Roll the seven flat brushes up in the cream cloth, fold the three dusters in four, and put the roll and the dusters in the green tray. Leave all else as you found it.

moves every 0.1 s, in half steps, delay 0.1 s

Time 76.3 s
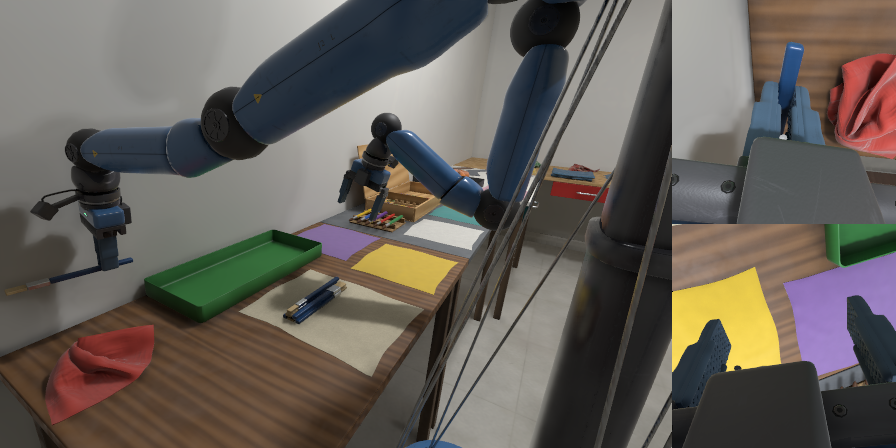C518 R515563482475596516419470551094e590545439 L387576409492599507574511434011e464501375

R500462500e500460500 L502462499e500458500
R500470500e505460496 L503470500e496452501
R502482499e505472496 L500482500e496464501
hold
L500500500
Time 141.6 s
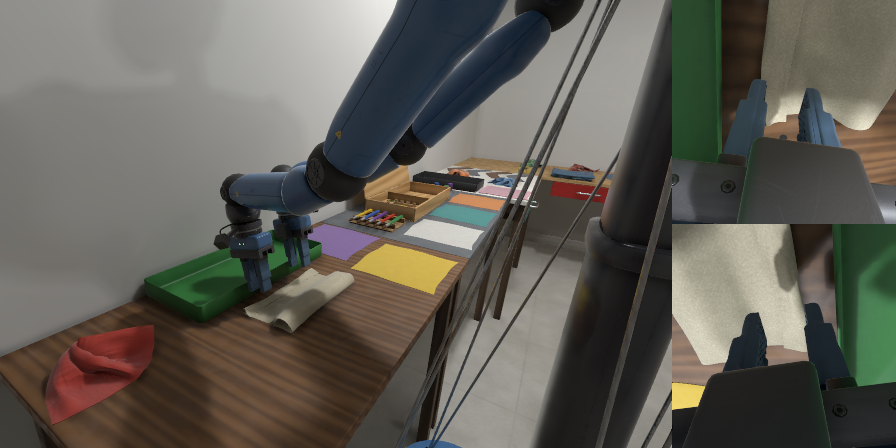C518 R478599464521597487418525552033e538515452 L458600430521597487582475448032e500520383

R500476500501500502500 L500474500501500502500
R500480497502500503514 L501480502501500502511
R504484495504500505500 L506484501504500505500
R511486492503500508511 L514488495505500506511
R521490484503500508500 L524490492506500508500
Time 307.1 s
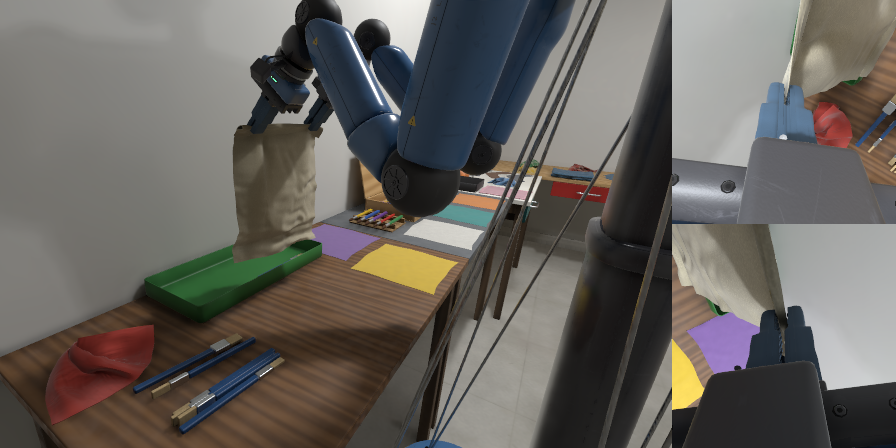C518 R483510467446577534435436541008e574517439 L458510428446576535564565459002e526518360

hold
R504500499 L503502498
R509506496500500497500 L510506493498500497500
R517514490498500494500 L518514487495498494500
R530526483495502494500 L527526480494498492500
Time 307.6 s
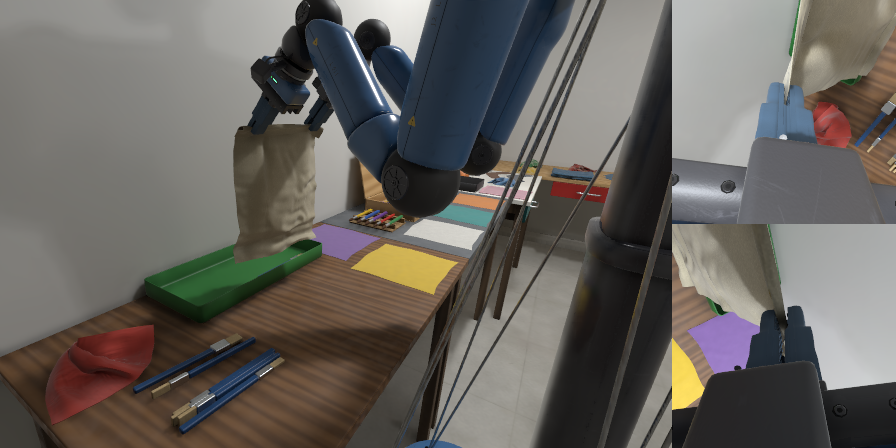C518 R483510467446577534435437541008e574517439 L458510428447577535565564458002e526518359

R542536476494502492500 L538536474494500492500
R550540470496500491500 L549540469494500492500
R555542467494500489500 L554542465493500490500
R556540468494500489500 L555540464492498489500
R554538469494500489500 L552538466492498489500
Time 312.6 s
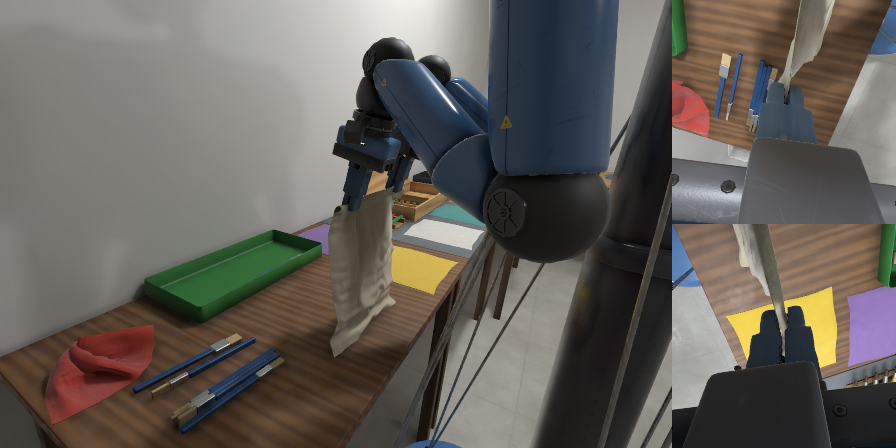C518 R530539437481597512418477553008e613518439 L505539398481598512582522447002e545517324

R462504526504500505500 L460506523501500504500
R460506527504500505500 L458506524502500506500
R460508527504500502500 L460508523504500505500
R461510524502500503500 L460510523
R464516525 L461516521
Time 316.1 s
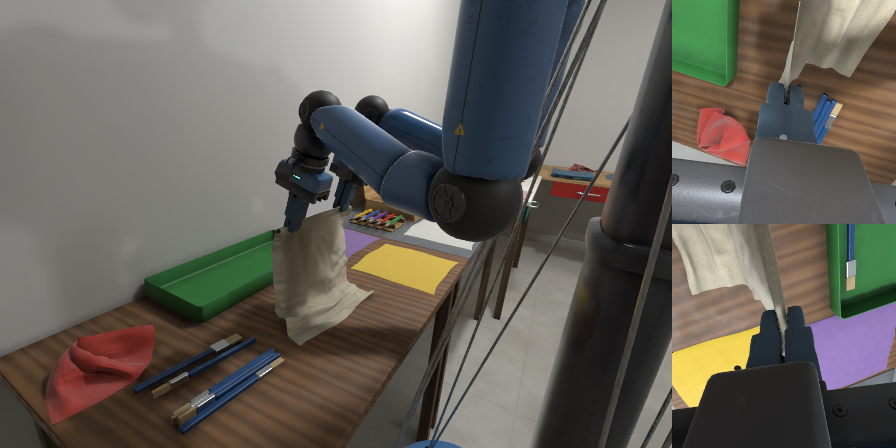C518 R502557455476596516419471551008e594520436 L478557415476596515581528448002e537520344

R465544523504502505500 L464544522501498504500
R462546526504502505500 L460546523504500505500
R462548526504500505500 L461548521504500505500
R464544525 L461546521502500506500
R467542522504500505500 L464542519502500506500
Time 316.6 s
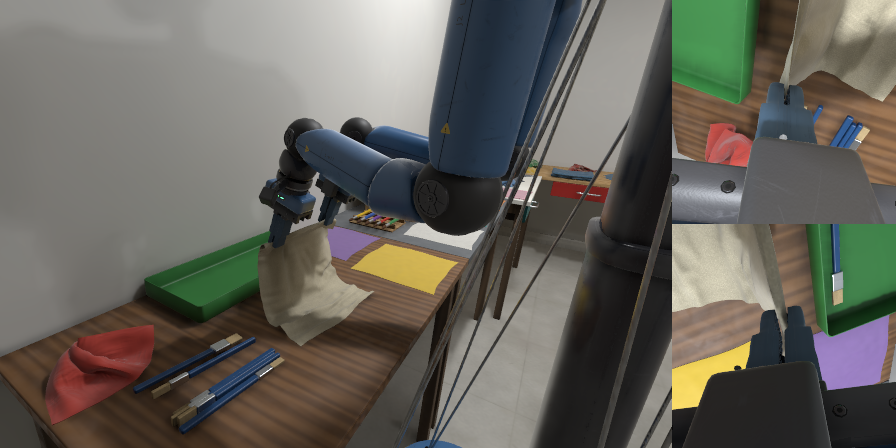C518 R493569461472594518421467551008e588519437 L468569422473595518580533449002e534519349

R467540522505500506500 L466538521504500505500
R467540522505500506500 L466540521505500506500
R467538522505500506500 L466540521503500508500
R467538522504500505500 L467538520502500506500
R467536522504500505500 L466536518504500505500
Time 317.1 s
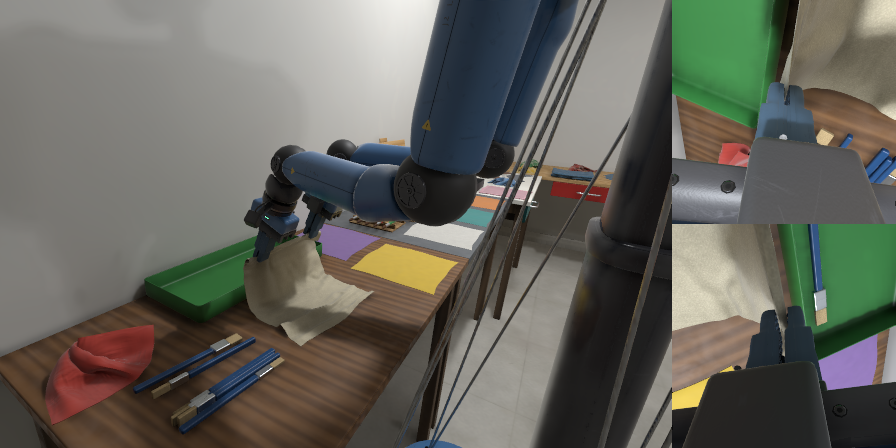C518 R482580468467592522422460549008e579518439 L457581429467592521577539450002e527518356

R468534521505500506500 L466534518505500506500
R472532519505502506500 L470532517503500508500
R474528519503502508500 L472530516503500508500
R474528519502500506500 L472528516504500505500
R476528518504500505500 L474526515504500505500
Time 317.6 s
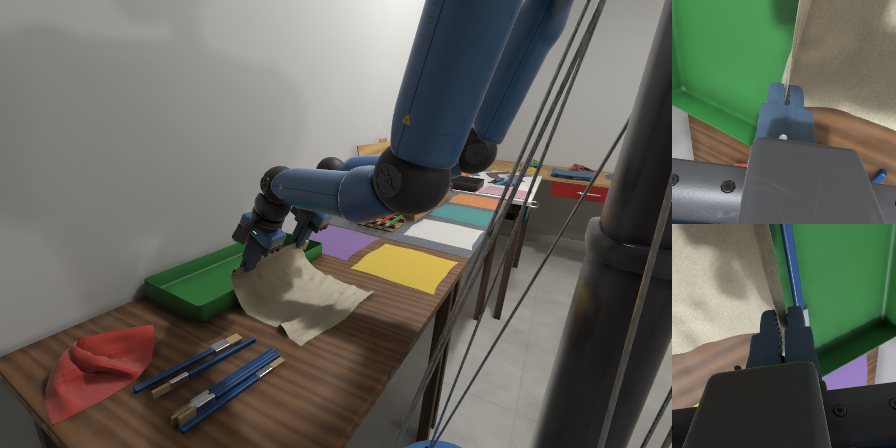C518 R474588473462589524425455548008e572517441 L449589434462590524575545451002e523517361

R475524516505500506500 L475524514502500506500
R482518513504500505500 L480520510502498506500
R489512508502500503500 L488514507504498505500
R497508502 L496508501
R501502502501500502517 L499502498501500502523
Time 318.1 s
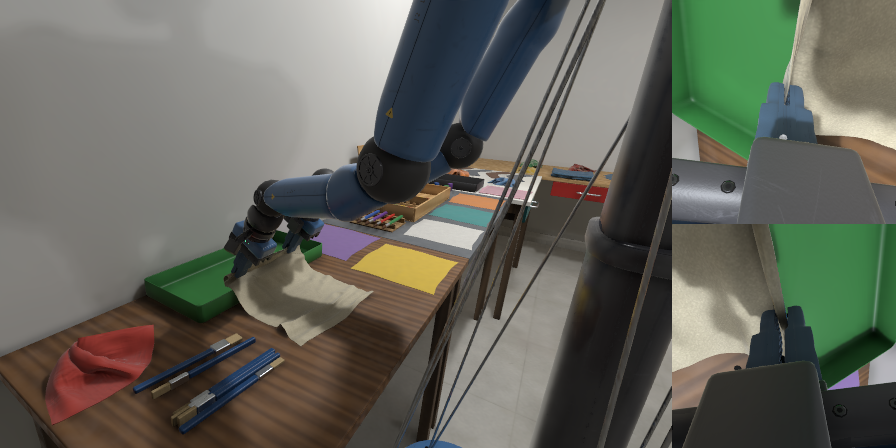C518 R468594477458587527427450547008e566514443 L443594437458587526573549453002e518515366

hold
hold
hold
hold
hold
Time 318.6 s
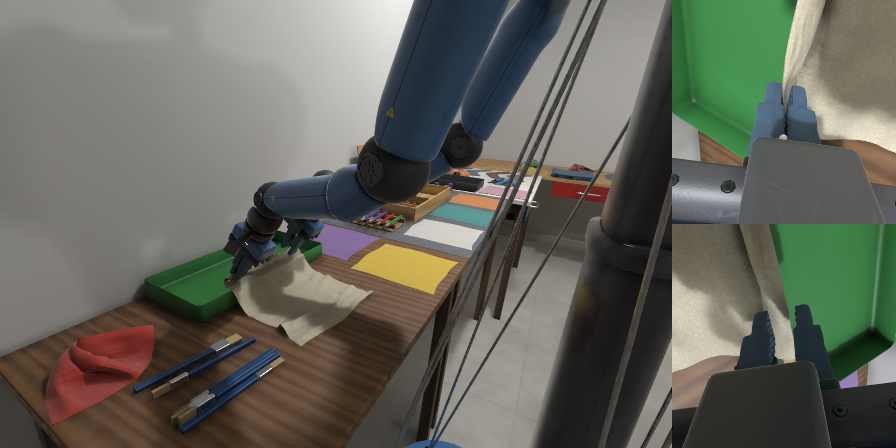C518 R468594477458586527427450546025e566514443 L443594437458587527573550454021e518515366

hold
hold
R500498497 L502498499
R503488498498500497500 L503488498498500497500
R506476495498500494500 L508476497496500495500
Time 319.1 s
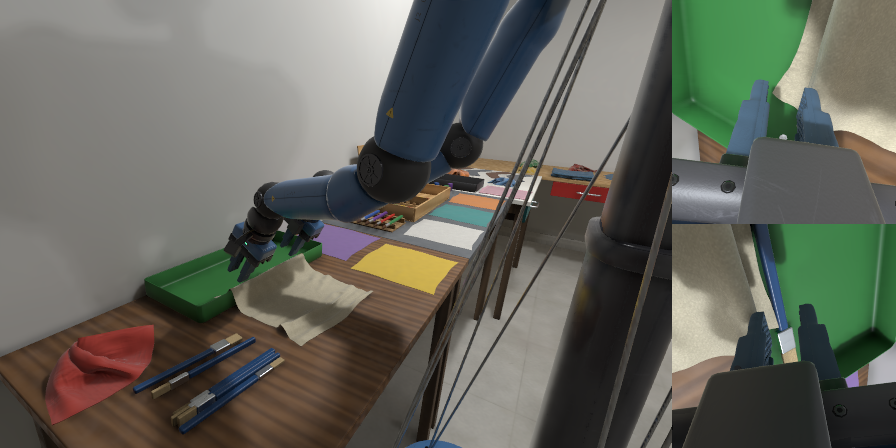C518 R468594477458586527427450546025e566514443 L443594437458587527573550454025e518515366

R512464493497502492500 L512464493495500494500
R517458490494500492500 L517456490494500492500
R522462486494500492500 L520460487494500492500
R524470485494500492495 L522472486494500492495
R525486484494500489500 L527486482494500489500
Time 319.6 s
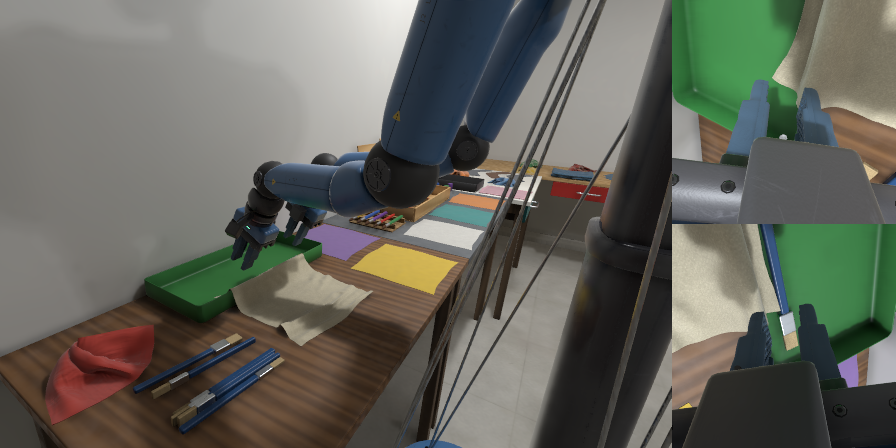C518 R473584474464590523424457549025e570516442 L447584435464591522576542451025e521517363

R528498481494500489490 L531496482494500489490
R535502477493500490500 L536502478493500490500
R542504473493500490495 L542504473492500489495
R550504470493500488500 L549504469493500488500
R553504468493500488500 L550504467494500489497
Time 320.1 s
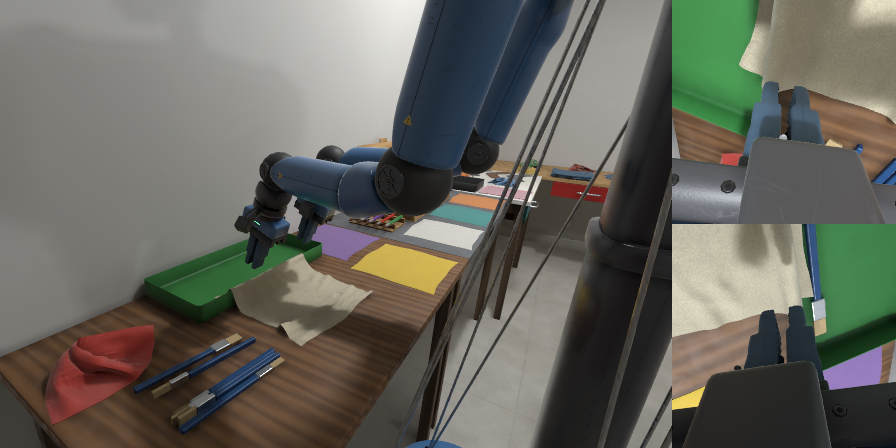C518 R481584468472594518421467551010e575517441 L456584429472595517580532449010e524518359

R552504466493500490500 L552506466493500490500
R552506466493500490490 L552506466492500489495
R549506469493500488500 L552506469493500488500
R547508470493500488500 L548508471494500489500
R548512471492500489500 L547512470493500490500
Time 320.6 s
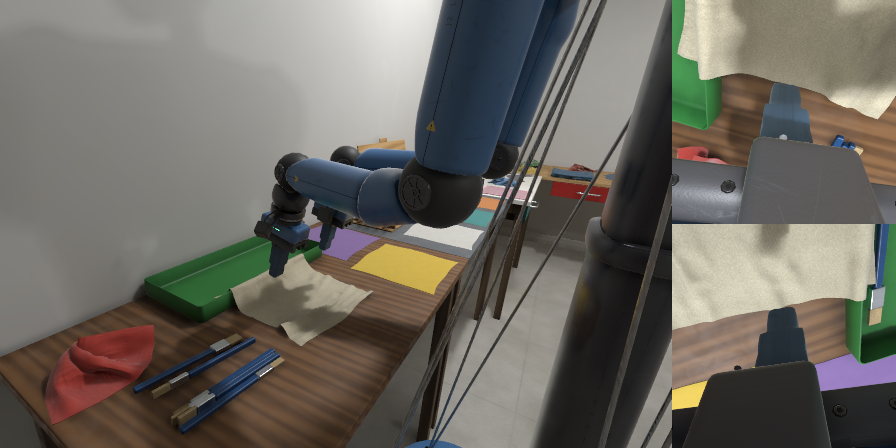C518 R495585459482598512418479553000e584519438 L470585420482598511582520447000e531519352

R550518470493500490500 L549518469492500489500
R550526467494500489500 L550526467493500488500
R552532466493500488500 L552532466493500488500
R549534469492500489500 L547534470494500489500
R542532473493500490500 L542532473494500489500
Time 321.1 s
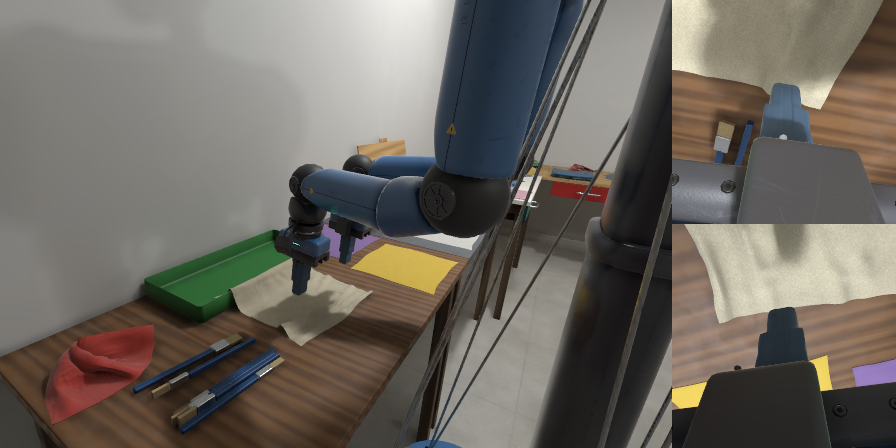C518 R510592450494600505416492554000e593519436 L485592410494600503584507446000e537520345

R531524482494500492500 L533524480494500492500
R520516487495500494500 L520516487495500494500
R511508494 L510508493
R503502498499500498500 L502502499499500498500
hold
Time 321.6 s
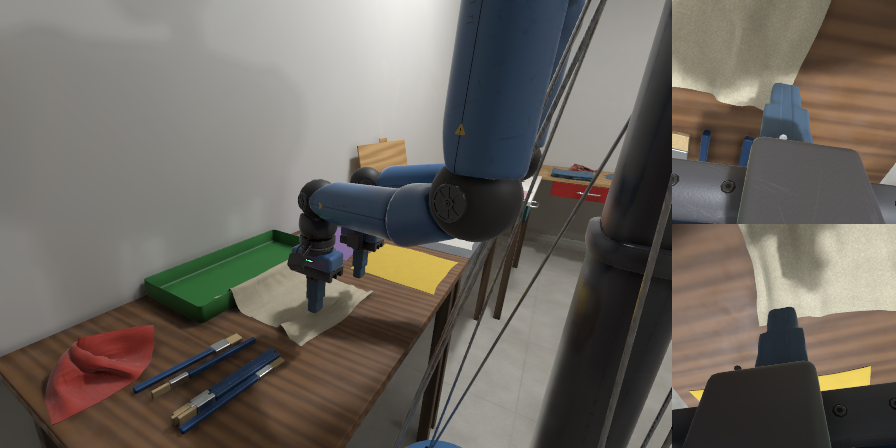C518 R517597446499600500416499554000e594520436 L491597406500600500584500446000e538519344

L500498500
R500500500
R500506500 L500506500
R499512498 L497514500
R496522498 L494522502
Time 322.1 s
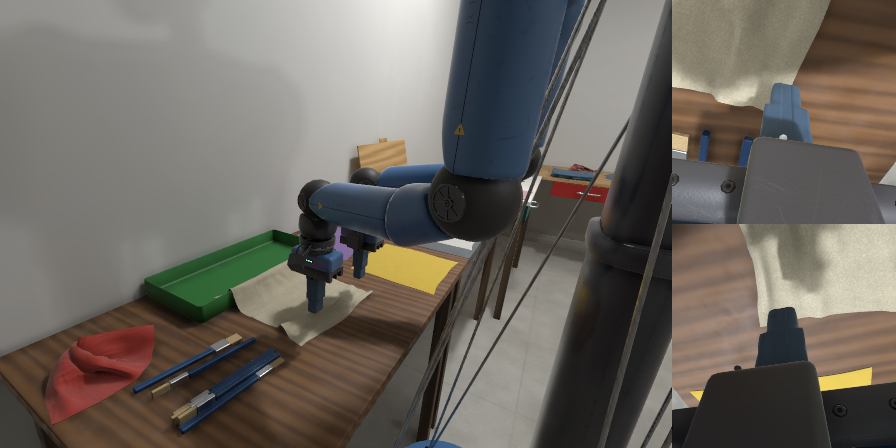C518 R517598446500600500416500554000e594520436 L491598406500600499584500446000e537520344

R495530496 L492530503
R496534495 L491534502
R496534495 L493534500
R498530497 L494530499
R499524498 L496522501
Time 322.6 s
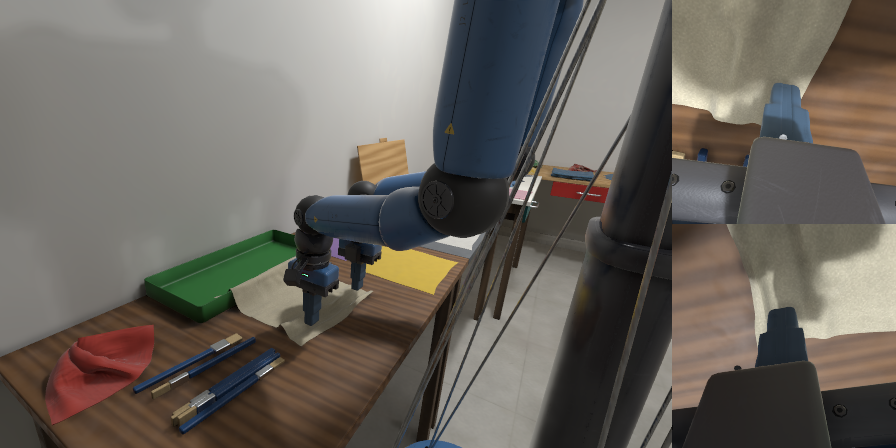C518 R516607445500600500416500554000e590519437 L489607407500600499584500446000e535519348

R499518498 L498516501
R500512500 L500512500
R500508500 L500510500
R502506499 L500506500
R503504498 L503504498
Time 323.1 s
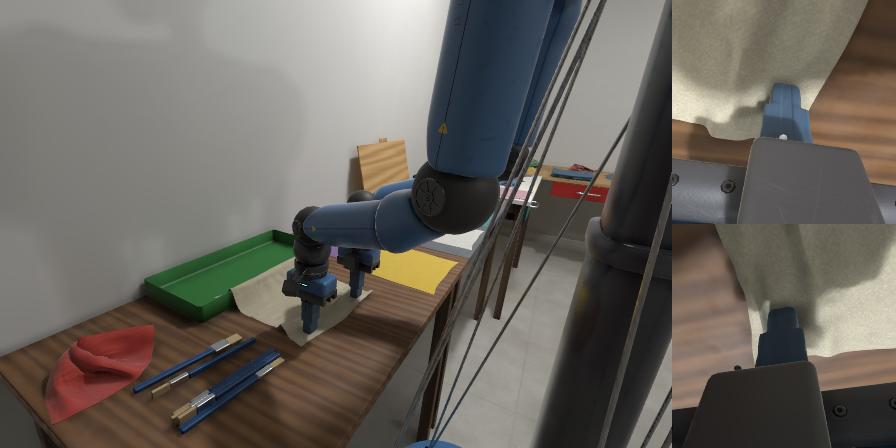C518 R515610444500600500416500554000e588519437 L489610407500600499584500446000e534519349

R505504496 L505504496
R508504497 L508504494
R511504494 L511504492
R517504492 L516504488
R522504489 L520504487
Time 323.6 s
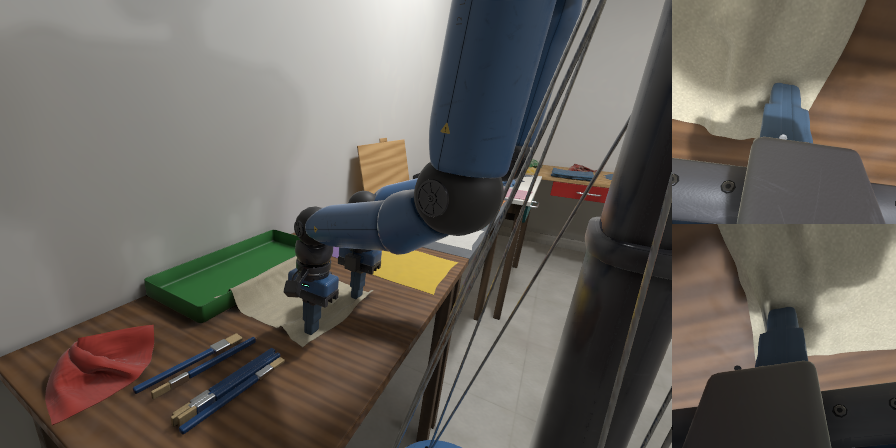C518 R516610443499600500416499554000e590519437 L490610406499600500584500446000e535519347

R525504486 L524504485
R526504485 L527504482
R529504486 L530504480
R531504484 L532504479
R532504483 L533504478
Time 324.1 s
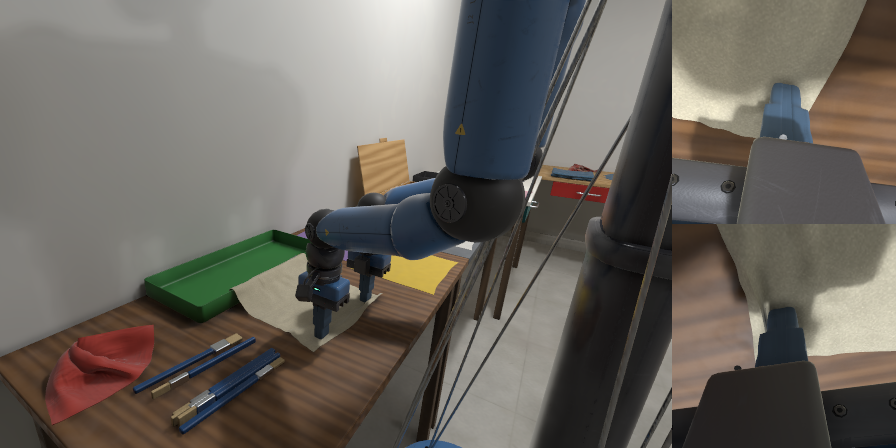C518 R523610440499600500416499554000e597519436 L497610402499600500584500446000e539519341

R533504480 L533504478
R534504482 L535504477
R534504482 L536504478
R536504481 L536504478
R536504481 L535504477
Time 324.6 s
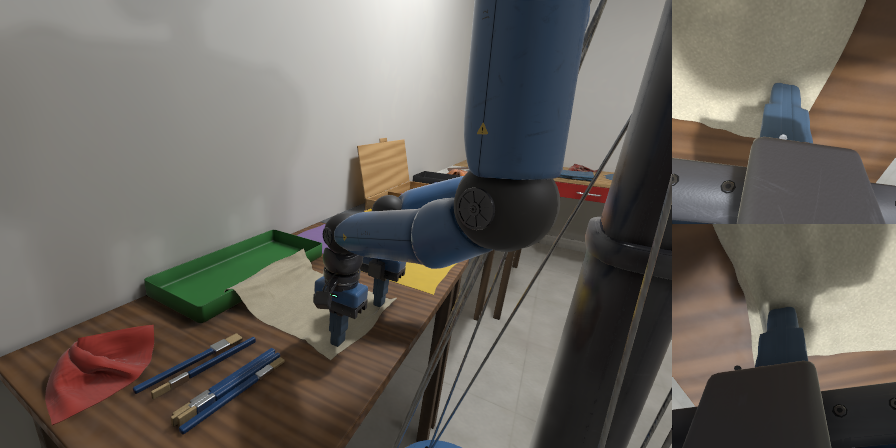C518 R531610435499600500416499554000e605519436 L505610397499600500584500446000e543518334

R534504482 L535504477
R531504482 L533504480
R530504483 L532504479
R529504486 L528504481
R528504487 L527504482
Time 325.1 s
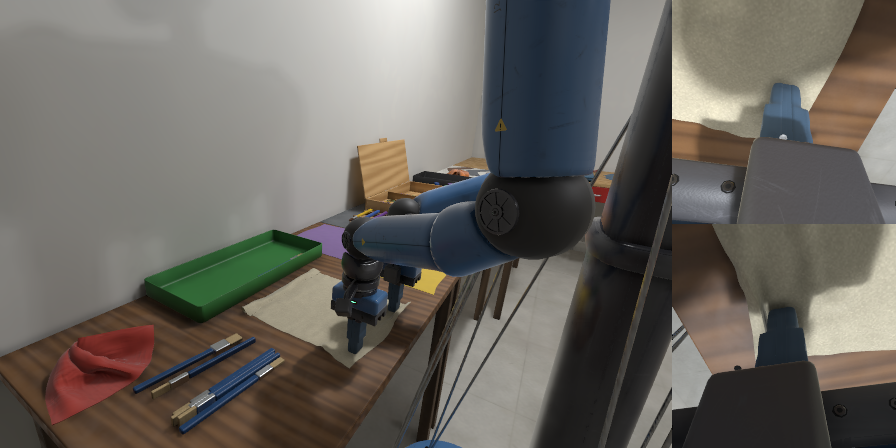C518 R538610430499600500416499554000e611518438 L513610392499600500584500446000e545517328

R526504488 L525504484
R520504490 L521504484
R517504492 L516504488
R514504495 L513504490
R509504496 L510504493
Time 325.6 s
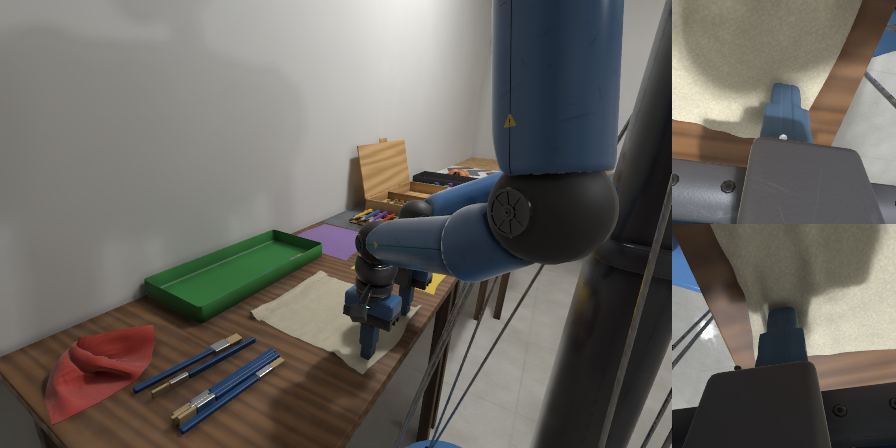C518 R543610427499600500416499554000e615517440 L519610389499600500584500446000e545516322

hold
R504502499 L502502496
R503490500 L500492497
R501476504 L498478497
R500460507 L494460499
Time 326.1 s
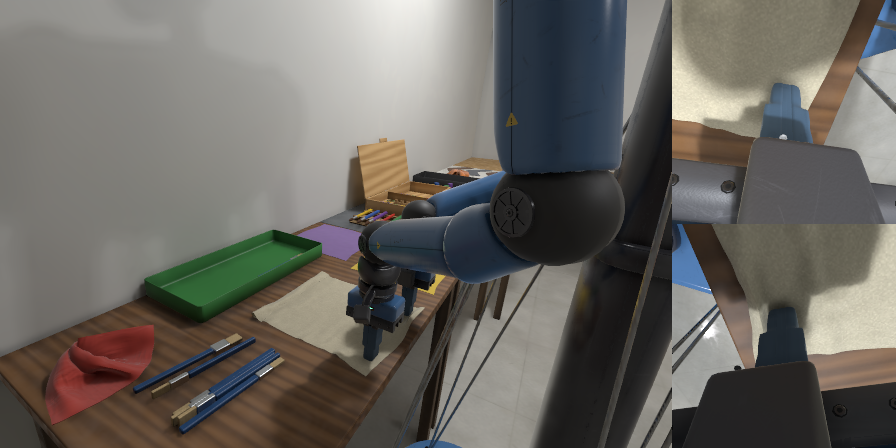C518 R544610427500600500416499554000e616517440 L519610388500600499584500446000e546516321

R500452507 L493450498
R499456506 L496456498
R498468504 L497468500
R500482503 L497484500
L497496500
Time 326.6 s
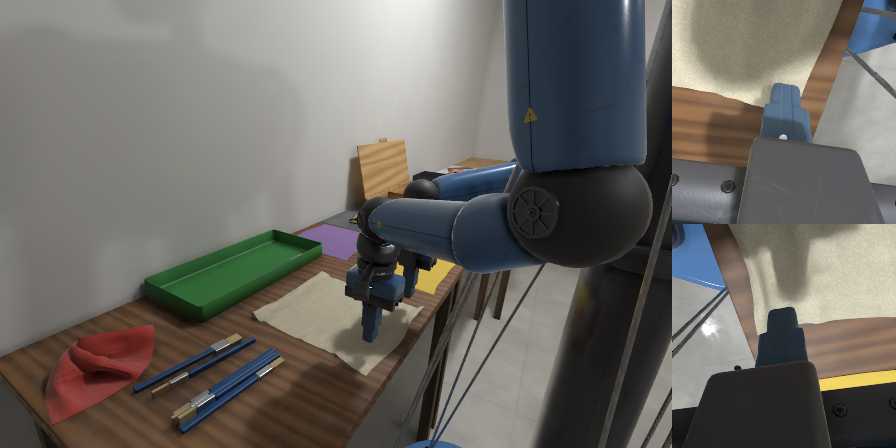C518 R544599429499600500416499554000e620516440 L518599388500600500584500446000e548515318

hold
hold
R489494508500500500510 L493496498500500500510
R476486515501500502508 L484492495500502500512
R460476527 L470486490
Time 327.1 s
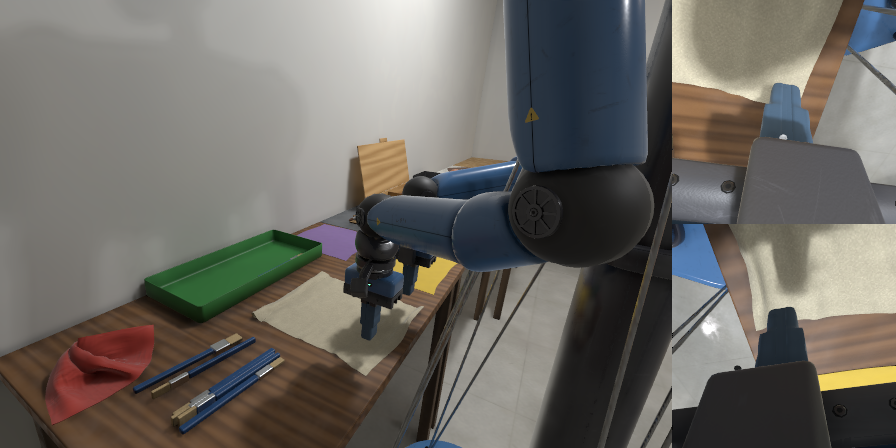C518 R543597430500600500416500554000e620516439 L517598388500600499584500446000e548515318

R446470538503500500503 L458480487500502500518
R429462545 L448476484
R419460553502500503500 L441474481500502500511
R416460558502500503504 L436476481500502500500
R416464558502500503507 L436476481500502500506
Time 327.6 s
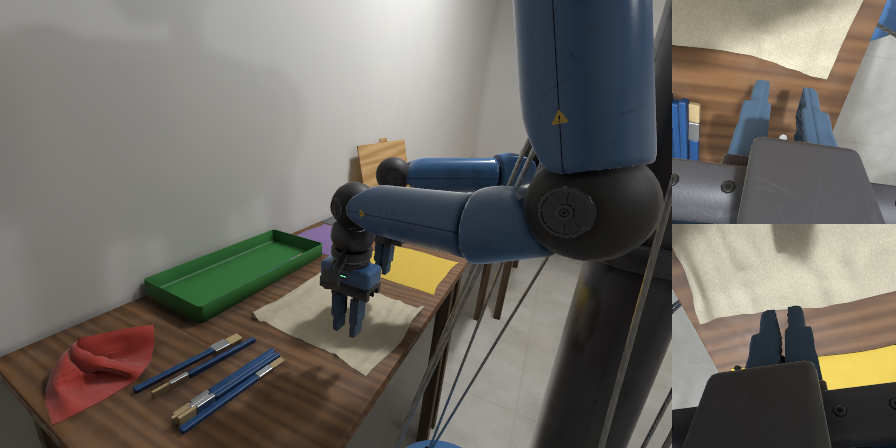C518 R525588442498600502416497554012e603519435 L503592383500600500583500444024e555515326

R418472554 L437480479
R423480550502500503500 L439484478500502500505
R423488547 L440490477
R423494547502500503505 L438494477500502503506
R421496549504500505500 L434496472498504501500
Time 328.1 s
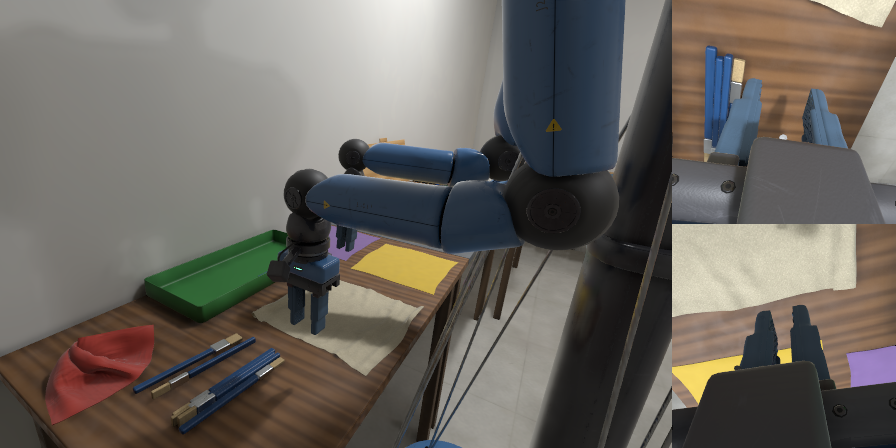C518 R503582457495600503416495554020e582519439 L486587377501600500582500443041e552518336

R418496551 L430494470498504501506
R414496552502500503500 L430494470
R414496552504500505505 L431496471500502500505
R420496550504500505500 L437496472500504500500
R426496545504500505500 L448496477498504501506
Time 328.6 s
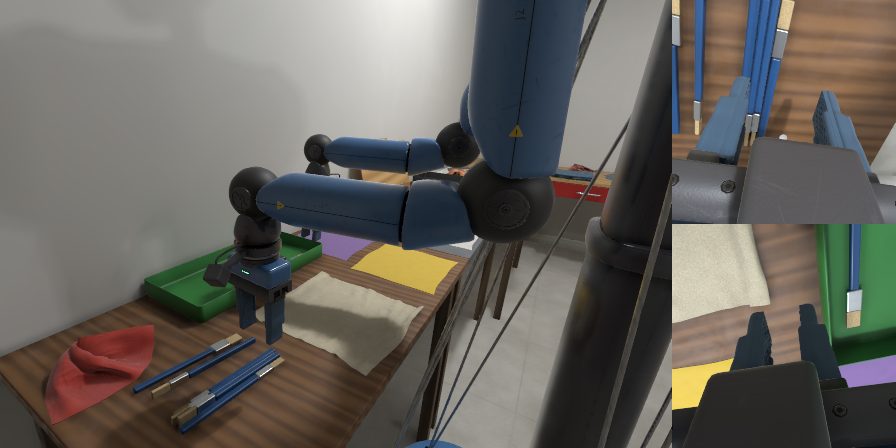C518 R482581470492600505416491554025e563513445 L469586370500600500581500441052e543519343

R434496539 L464498482
R447498532502500503505 L476498488
R462498523502500503500 L490498493500502500500
R476498515502500503500
hold
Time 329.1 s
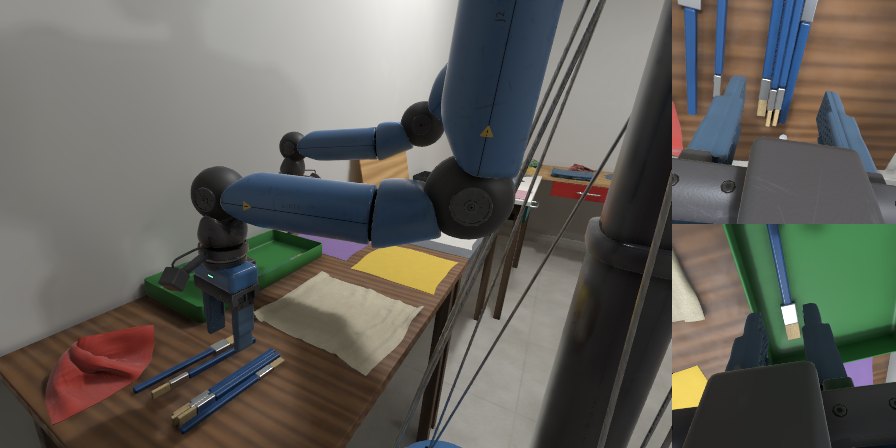C518 R465581480490599507416487553030e545503452 L459586366500600500579500439058e536520345

R498498501 L501500502
hold
hold
R500502500
R500510500e503512500 L500508500e500510500
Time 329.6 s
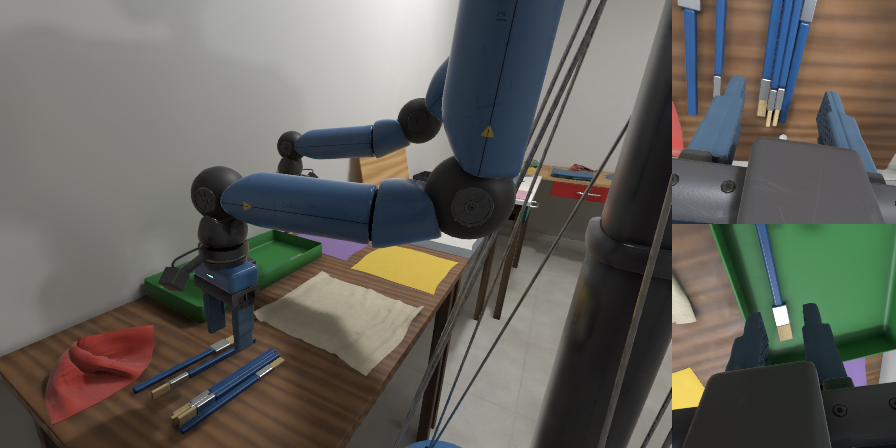C518 R464581481489599508416486553030e545503452 L459586366500600500579500439058e536520345

R500524500e503528500 L500524500e500526500
R501540502e503540500 L500540500e500538500
R500548500e500542500 L500548500e500542500
R500550500e498542501 L500552500e500542500
R500546500e500542500 L500548500e500542500
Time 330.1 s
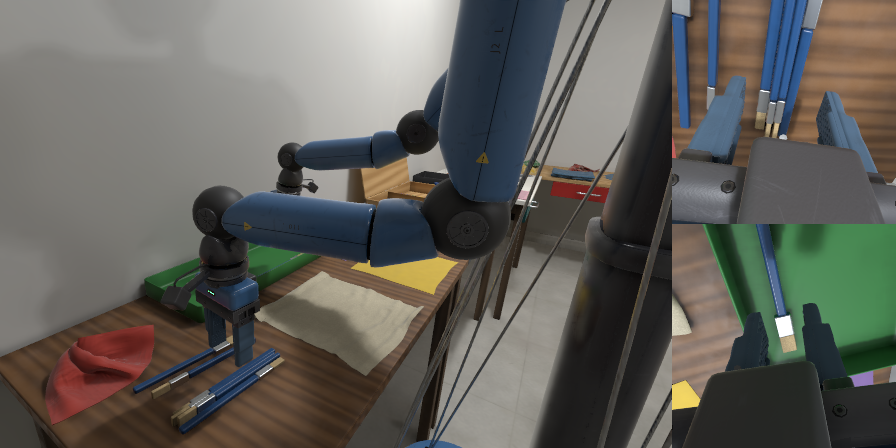C518 R465589481489599508416486553030e545510452 L459594366500600500579500439058e536527346

R500538500e503544500 L500538500e502542499
R500524500e504542499 L500522500e503538500
L502508499
hold
hold
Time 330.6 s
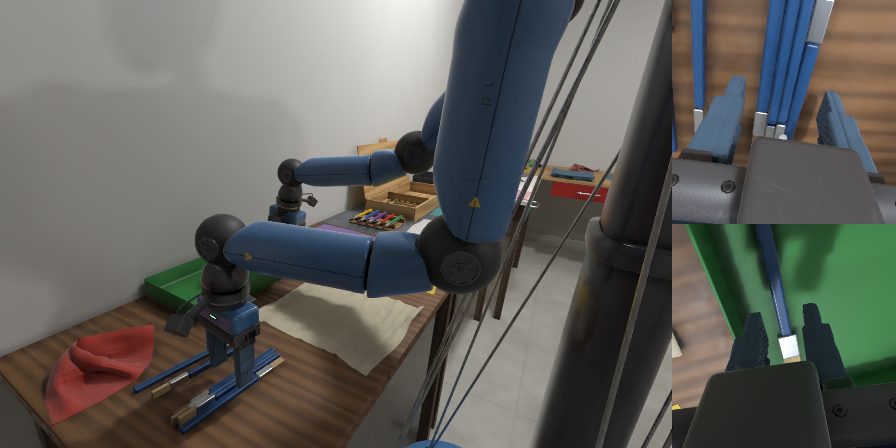C518 R464598481489599508416486553030e545520452 L459603366500600500579500439058e536537345

hold
hold
R500506500 L500504500
R500510500497500500500 L500506500
R500516500496500498500 L500512500
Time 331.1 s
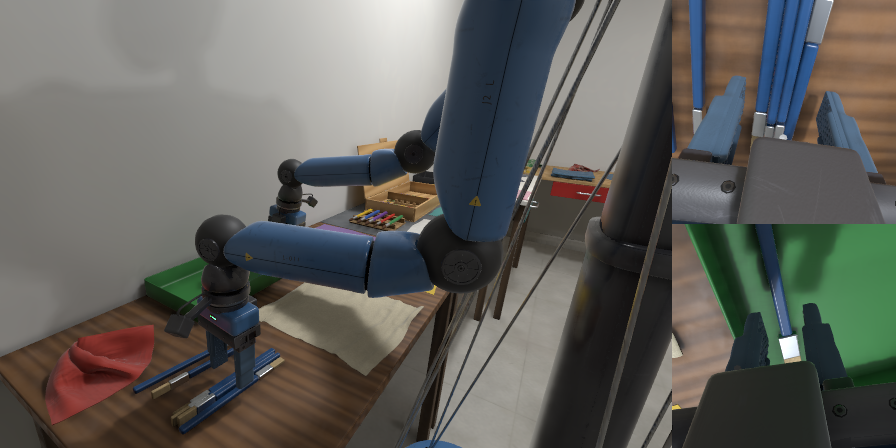C518 R465599481489599508416487553030e545520452 L459603366500600500579500439058e536537345

R500522500498500497500 L501516502
R502526499 L501518502
R499528498498500497500 L500518500
R499528498 L500518500
R500524500498500497500 L500518500
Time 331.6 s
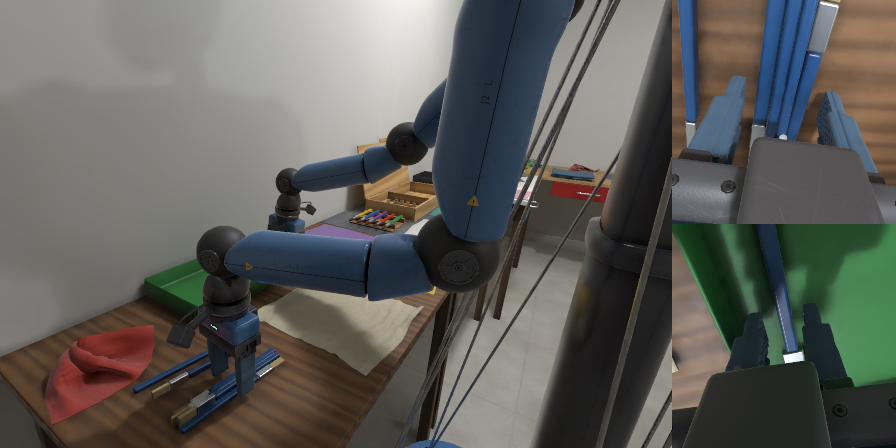C518 R464605481492600505416491554030e540516454 L459608366500600500579500439058e536537346

R501518502 L500514500
R500510500499500498500 L500508500
R502506499
hold
hold
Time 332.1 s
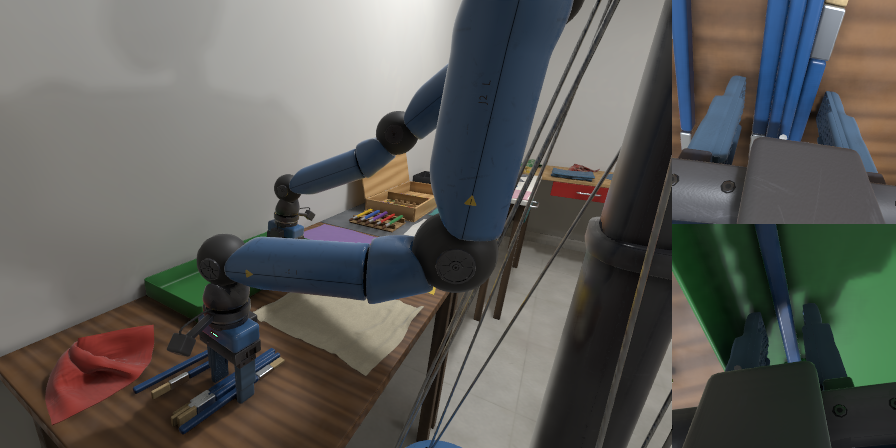C518 R465609481494600504416493554030e534510456 L459610366500600500579500439058e535537346

R500498500500500500497 L500500500500500500497
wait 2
L500498500500500500497
R500500500500500500497 L500498500500500500497
R500500500500500500497
R500500500500500500497 L502500499500500500497
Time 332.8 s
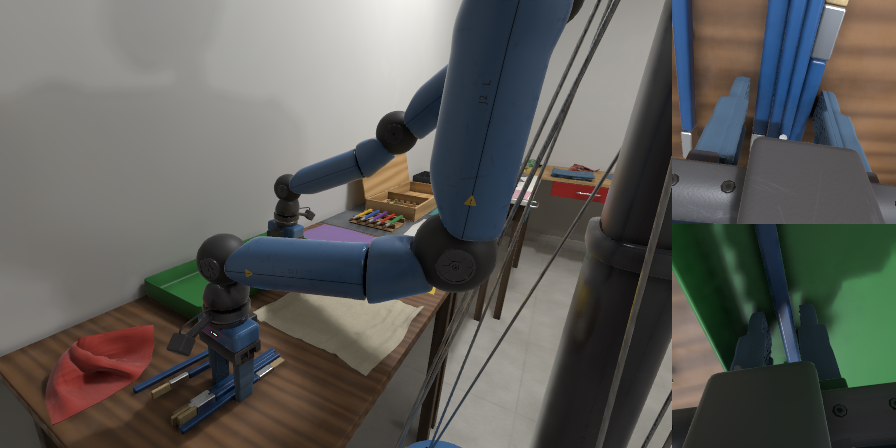C518 R464609481494600504416493554024e533510457 L459610366500600500579500439052e535537346

R502500499500500500496
L500500500
hold
hold
R500498500500500500497 L500500500500500500497
